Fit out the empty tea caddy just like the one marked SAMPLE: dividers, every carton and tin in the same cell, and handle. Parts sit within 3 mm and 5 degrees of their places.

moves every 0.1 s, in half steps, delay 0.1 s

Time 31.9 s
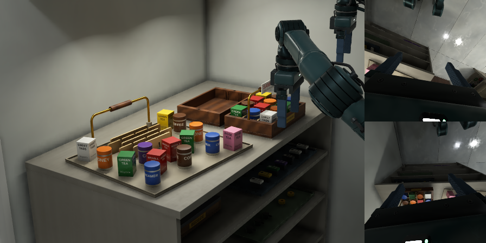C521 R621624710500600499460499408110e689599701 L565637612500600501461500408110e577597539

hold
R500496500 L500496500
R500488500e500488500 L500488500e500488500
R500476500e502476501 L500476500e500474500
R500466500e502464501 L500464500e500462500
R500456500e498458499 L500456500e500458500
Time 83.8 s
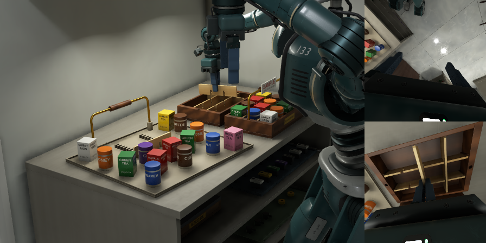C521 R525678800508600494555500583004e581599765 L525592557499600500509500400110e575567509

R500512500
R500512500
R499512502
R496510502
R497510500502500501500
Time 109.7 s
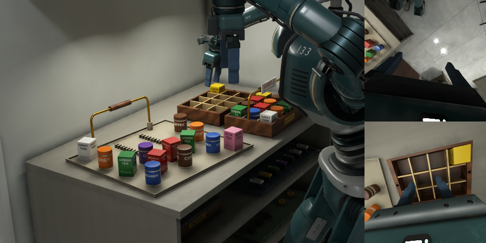C521 R520670794485598510553499585053e592585762 L525591557499600500509500400110e575567509

R478502389497496495500e494500501
R478502389497496495500
R476502387495496496500
R479502387495496496500
R477502386497496495500
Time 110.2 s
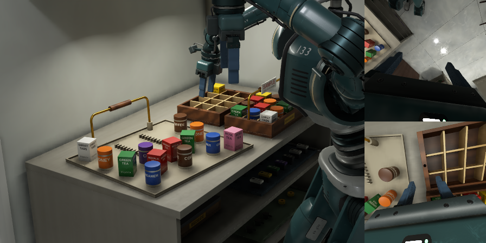C521 R515670764488599508550499587053e590584762 L525592557499600500509500400110e575567509

R478502389497496495500
R478502389497496495500
R478502389495496496500
R478502389495496496500
R478502389498496496500
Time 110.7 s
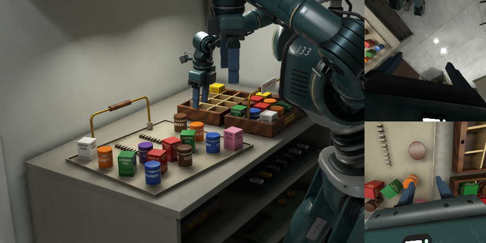C521 R509670734492600505546499589053e579597765 L525591557499600500509500400110e575567509

R477502386498496496500
R477502386497496495500e408606464
R479502387497496495500e407588452
R478500389498496496500e406580438
R479502387497496495500e407560431
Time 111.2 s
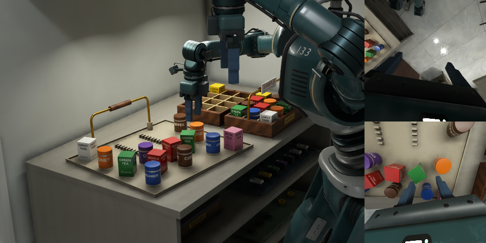C521 R504670705496600503543499590053e557625757 L525592557499600500509500400110e575567509

R477504386497496495500e408524435
R478508389e413500436
R481516409497498497500e435496447
R490530443497498497500e467508465
R496528473
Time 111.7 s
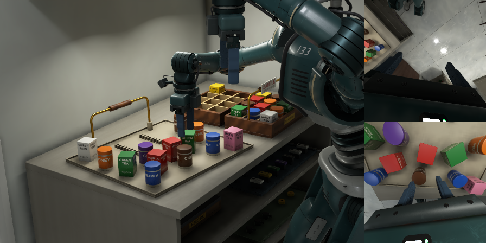C521 R498672676500600501540499592053e535632740 L525592557499600500509500400110e575567509

R499516492
hold
hold
R500500500
R500506500500500500509
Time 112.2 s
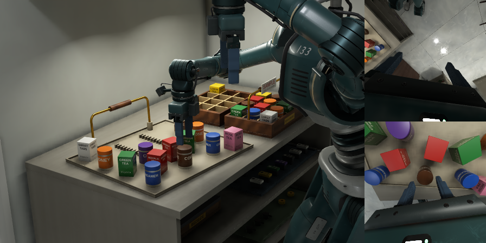C521 R498676673500600500540500592053e533634738 L525592557499600500509500400110e575567509

R500518500
R500528500498498499500
R500534500
R500534500
R500532500
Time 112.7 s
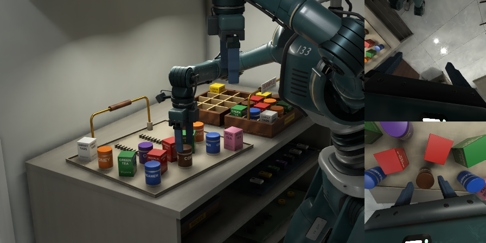C521 R498682673501600500539500592062e534636738 L525592557499600500509500400110e575567509

R500524500
hold
hold
hold
R500500500500500500460
R500500500500500500460
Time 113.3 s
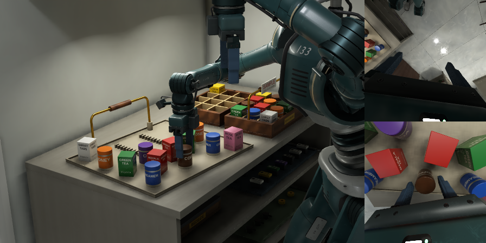C521 R498686672501600500539500592062e535637738 L525592557499600500509500400110e575567509

R500500500500500500460
R500500500500500500460
R500500500500500500490
R500500500500500500490
R500494500500500500490
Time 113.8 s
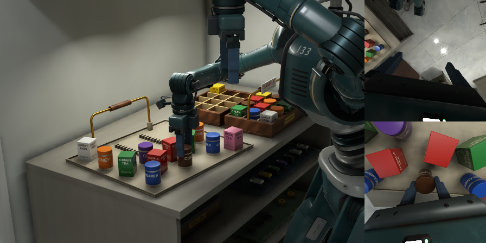C521 R498686672501600500539500592045e535637738 L525592557499600500509500400110e575567509

R500482500
R500466500
R500454500
R500442500
R500434500
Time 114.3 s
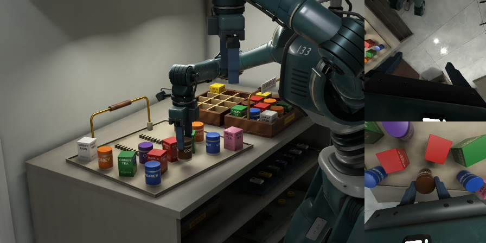C521 R498678673501600500539500592045e534635738 L525592557499600500509500400110e575567509

R504434514500502500500e493454518
R513440541e515444541
R522456575498504499500e549456561
R529474594498504499500
R531490603500504500500
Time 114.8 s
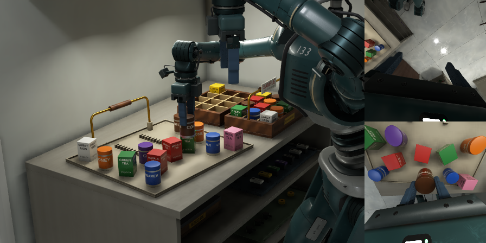C521 R501664684501600499541501591045e537625745 L525592557499600500509500400110e575567509

R530496605500504500500
R532500606501504498500
R532500606
R532498606500504500500
R532498606500504500500
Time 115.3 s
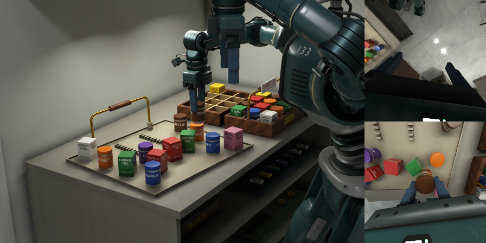C521 R509663711501600499544500590045e562614761 L525592557499600500509500400110e575567509

R532498606502504501500
R532500606503504500500
R530500605
R530500605500504500500
R532498606500504500500
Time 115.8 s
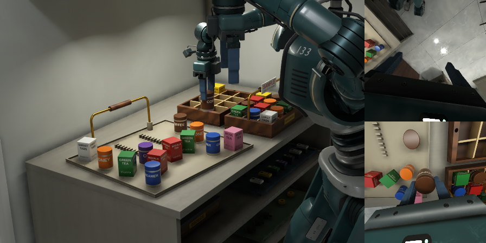C521 R517663740501600499547500588045e585597765 L525592557499600500509500400110e575567509

R532498606500504500500
R532500606500504500500
R532500606503504500500
R533500605503504500500
R533500605e515500497
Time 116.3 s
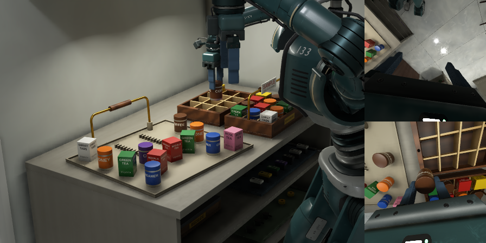C521 R525663768501600499550500587045e597588762 L525592557499600500509500400110e575567509

R532500606500504500500
R530500605500504500500
R530500605501504498500
R531500603501504498500
R531500603
